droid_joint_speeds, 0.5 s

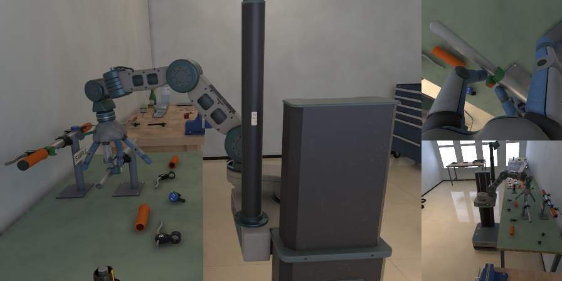R joints -69 -10 34 72 12 80 72, 232 575 147, 2 -10 -99, 99 -10 3, 29, tips 0 -25 157, 113 0 147, 0 23 156, -112 0 148. Torso joints 588. Base. Camera -796 297 496, 97 -4 -26, -5 -100 -2

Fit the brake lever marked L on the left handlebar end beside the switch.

[0.09, -0.02, -0.57, 0.56, -0.22, -0.35, 0.15, 0.63, 0.000, -0.026, 0.002, 0.008, 0.000, -0.007, 0.000, 0.022, 0.001, -0.010, 0.000, -0.010, 0.000, 0.000, 0.000, -0.002]
